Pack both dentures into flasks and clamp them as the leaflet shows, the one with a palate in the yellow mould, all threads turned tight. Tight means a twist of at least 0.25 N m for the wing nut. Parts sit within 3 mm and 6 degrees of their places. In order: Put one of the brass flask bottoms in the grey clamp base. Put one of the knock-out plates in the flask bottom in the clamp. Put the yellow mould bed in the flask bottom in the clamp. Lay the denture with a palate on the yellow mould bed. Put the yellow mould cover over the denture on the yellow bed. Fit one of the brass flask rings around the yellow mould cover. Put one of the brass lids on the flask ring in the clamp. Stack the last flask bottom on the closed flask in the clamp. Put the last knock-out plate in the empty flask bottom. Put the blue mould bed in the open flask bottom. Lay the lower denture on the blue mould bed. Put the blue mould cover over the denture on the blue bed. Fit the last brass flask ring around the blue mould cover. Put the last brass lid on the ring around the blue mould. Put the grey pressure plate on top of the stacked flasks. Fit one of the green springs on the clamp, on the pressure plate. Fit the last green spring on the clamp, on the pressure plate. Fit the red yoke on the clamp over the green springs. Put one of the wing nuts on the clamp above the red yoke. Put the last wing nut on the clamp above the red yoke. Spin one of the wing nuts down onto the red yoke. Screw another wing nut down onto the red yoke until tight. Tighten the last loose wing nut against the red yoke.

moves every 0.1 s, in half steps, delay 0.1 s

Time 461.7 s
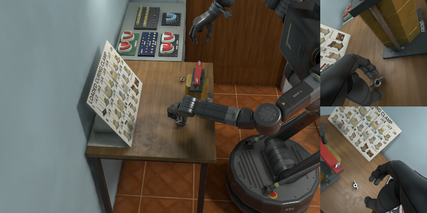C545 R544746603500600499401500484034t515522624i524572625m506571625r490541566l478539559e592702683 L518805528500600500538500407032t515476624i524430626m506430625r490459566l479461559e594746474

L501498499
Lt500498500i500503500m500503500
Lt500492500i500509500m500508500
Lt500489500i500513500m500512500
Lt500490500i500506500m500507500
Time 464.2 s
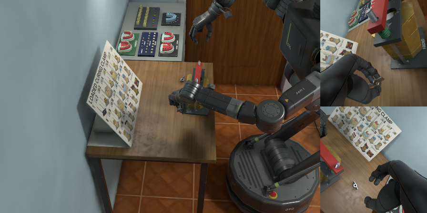C545 R544746603500600499401500484034t515522624i524572625m506571625r490541566l478539559e592702683 L520780531500600500538500407012t515468624i524441626m506440625r490457556l478458551e593734468

L525380523e494444491
L527380524e494446497
L531384529501502499500e494446500
L539390537e493448504
L546420544500502500500e494458503
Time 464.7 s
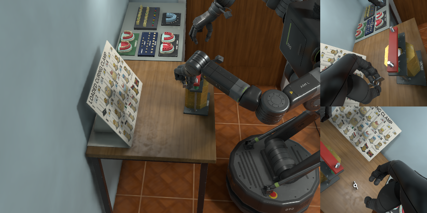C545 R544746603500600499401500484034t515522624i524572625m506571625r490541566l478539559e592702683 L527752538500600500537500407012t515468624i524441626m506440625r490457556l478458551e592720467

L552464550500502500500
L543506542
L525526523501502499500
L510526507
hold
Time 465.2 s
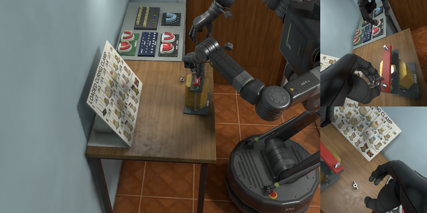C545 R544746603500600499401500484034t515522624i524572625m506571625r490541566l478539559e592702683 L535751546501600500535500406012t515468624i524441626m506440625r490457556l478458551e592720467

L503502500
R504498499
hold
hold
L503500497
L503504497500500503500
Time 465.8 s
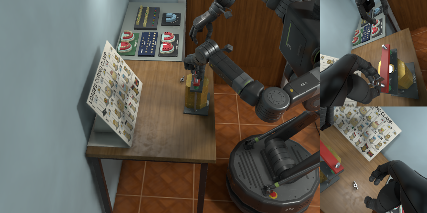C545 R544746603500600499401500484034t515522624i524572625m506571625r490541566l478539559e592702683 L536751547500600500535500406012t515468624i524441626m506440625r490457556l478458551e592720467

L503506497
L501508499
L503508500
L503508500
L504508499
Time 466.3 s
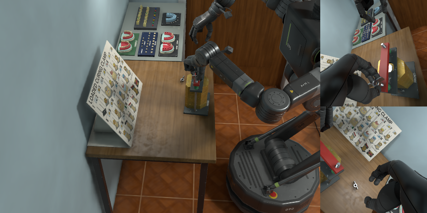C545 R544746603500600499401500484034t515522624i524572625m506571625r490541566l478539559e592702683 L535754547499600500535500406012t515468624i524441626m506440625r490457556l478458551e592721466

L503508497
L501508499t503487496
L501506499
hold
hold
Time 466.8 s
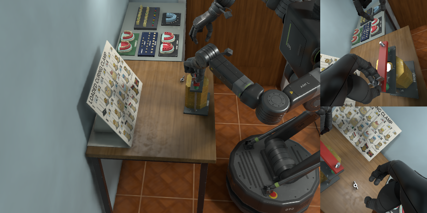C545 R544746603500600499401500484034t515522624i524572625m506571625r490541566l478539559e592702683 L535756546499600500535500406012t516468624i524441626m506441625r490457556l478458551e593722466

hold
Lt500492498i499505498m500504498
hold
L504498499
Lt501491498
hold
Lt501489497i499506498
L504498499t501488497i499507498m499505498
Lt502487496m499506498
Lt501494498i499504499m500503499
Lt500501500i499500500m501500500
Li500499500m501499500
Lt500502500i500498500m500498500
Lt500502500i500498500m500498500
Lt500503500i500497500m500497500
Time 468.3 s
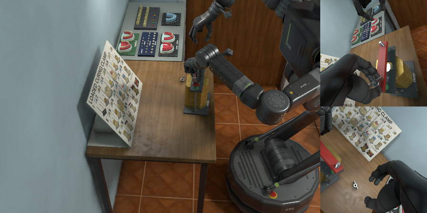C545 R544746603500600499401500484034t515522624i524572625m506571625r490541566l478539559e592702683 L536756547499600500535500406017t515470624i524439626m506438626r490457556l478458551e593722466

Lt500505500i500493499m500493499r500500503l500502502
Lt500503500r500501504l500501503
Lt500502500m500496500r500502507l501502506
Li500498500
R499506499500488500500t501502500i500499500m500499500 L503480497r500499503l500500503
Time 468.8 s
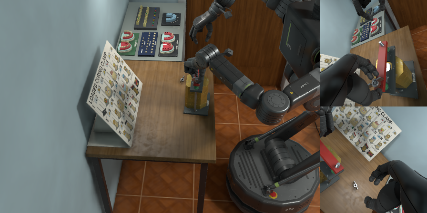C545 R544746603500600499401500484034t515522624i524572625m506571625r490541566l478539559e592702683 L536756547499600500535500406028t515474624i524432625m506431625r490459563l479461557e593723466

R493520498500468500500t501506499i499496499m500497499r500500499l501500499 L504450499m500501500r500500502l500500502
R486534500500446500500t500501500i500499500m500499500r500499500l501500500 L509420489500492500500r500500502l500500502
R482544501500432500500e522528523 L517408469500476500500r500501502e519446473
R479548501499424501500r500500501e517524517 L532428441500454500500
R480550500499422501500m500501500 L543466419500438500500
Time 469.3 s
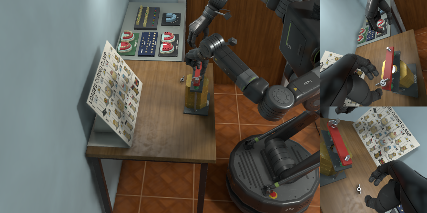C545 R540755603501600500418501442031t515524624i524570625m506570625r490540566l479539559e596708687 L539740541499600500549500413028t515474624i524432625m506432625r490459565l478461559e596713461

R479552498500422503500 L551502403501426499500
R479550498500422503500 L551514400501424499500
R477550500500422503500 L549516402501422499500
R479550501500420500500 L551516403500422500500
R479550501500420500500 L551516403500422500500
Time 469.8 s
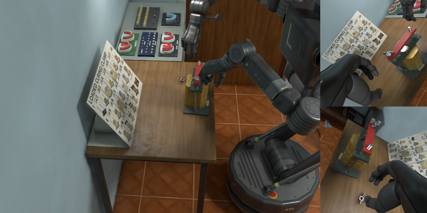C545 R534768604501600500472500404032t515523624i524570625m506570625r490540566l479539559e591715684 L551743517499600500592501461028t515474624i524432625m506432625r490459566l478461559e616712443

R480550500499420501500e450530451 L551516403500424500500
R480550500500422503500e447528443 L546514413500430497500
R480550500500420503500e443528433 L538510430500444497500
R479550501501420501500 L525506454499462499500
R477550503500422500500 L510502479
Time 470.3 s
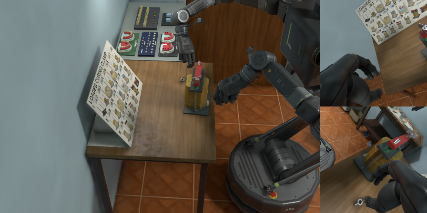C545 R529782604500600500539500408032t515523624i524570625m506570625r490540566l479539559e577723669 L561746497499600500599501513028t515474624i524432625m506432625r490459566l478461559e629712436

R476548501500422500500
R479552501501422501500
R482550501501430501500e464520403 L503498500500500500500
R486548503501446501500e473518418 L504498501
R491536503501466501500e484514443 Le500494500
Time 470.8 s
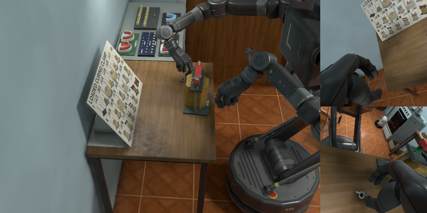C545 R523794604501600500585499447032t515523624i524570625m506570625r490540566l479539559e567729645 L561746496499600500599501516028t515474624i524432625m506432625r490459566l478461559e630712435

R497518503
R499502501
L501498501
hold
hold
hold
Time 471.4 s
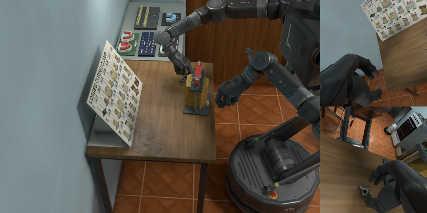C545 R523797604500600500588500452032t515523624i524570625m506570625r490540566l479539559e566730642 L561746496499600500599501515028t515474624i524432625m506432625r490459566l478461559e630711435

hold
L501498504
hold
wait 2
R503514503
R501532504497498500500
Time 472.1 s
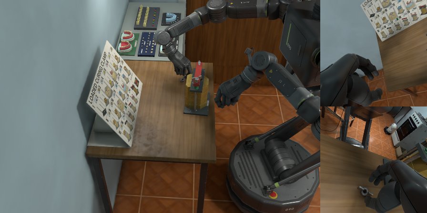C545 R523797604500600500588500452032t515523624i524570625m506570625r490540566l479539559e566731642 L561746497499600500599501515028t515474624i524432625m506432625r490459566l478461559e629711436

R501542504
R500536503
R501522501
hold
hold
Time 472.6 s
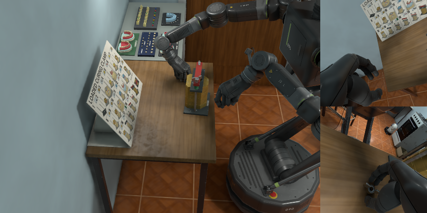C545 R523805604500600499588499453032t515523624i524570625m506570625r490540566l479539559e566735639 L561746497499600500599501515028t515474624i524432625m506432625r490459566l478461559e629711436

Rt500502500i500497500m500497500
Rt500508500i500491500m500492500
Rt500511500i500488500m500488500
Rt500511500i500494500m500493500
Rt500503500i500495500m500495500
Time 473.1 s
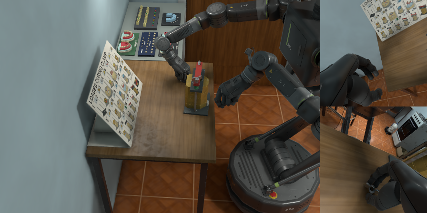C545 R523805604500600499588500453014t515531625i524561626m507561626r490540566l479539559e566735639 L561746497499600500599501515028t515474624i524432625m506432625r490459566l478461559e629711436

Rt500501499i499498499m500498499
Rt501506497i499495498m499495497r500500498l500500499
Rt501513496i498494498m499494497r500500497l500500497
Rt502514495i499494498
Rt501513496i499494498r500500497
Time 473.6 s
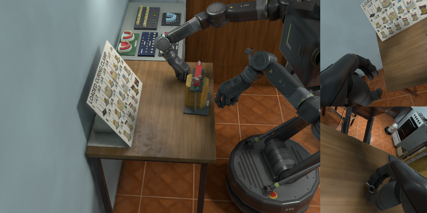C545 R523805604500600499588500453012t515532624i524559625m506560625r490540564l479540557e566735639 L561746497499600500599501515028t515474624i524432625m506432625r490459566l478461559e629711436

Ri499493498m500494498r500500497l501501498
Rl501501498
Rr500500497l501501498
Rl500500498
R503496500r500501497l500500498
